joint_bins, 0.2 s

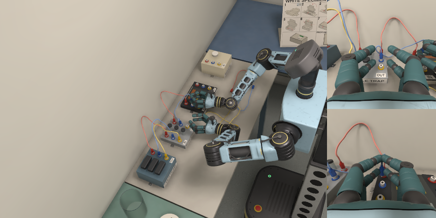R joints 63 29 -106 90 -38 -66 -151, 623 -74 96, 99 13 -2, 13 -99 1, 0, tips 19 -3 129, 19 6 130, -19 11 131, -19 -10 131. L joints 76 23 -125 105 -24 -93 -146, 549 78 104, 100 0 -2, 0 -100 1, 25, tips 19 21 131, 19 -21 131, -19 -21 131, -19 21 131. Torso joints 684. Base. Camera -4 1067 1615, 38 -51 -77, -88 -45 -13

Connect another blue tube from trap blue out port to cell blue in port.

127 127 128 128 128 126 127 0 128 128 128 128 128 128 128 128 128 128 128 128 128 128 127 128 128 128 129 56 128 128 128 128 128 128 128 128 128 128 128 128 128 128 128 128
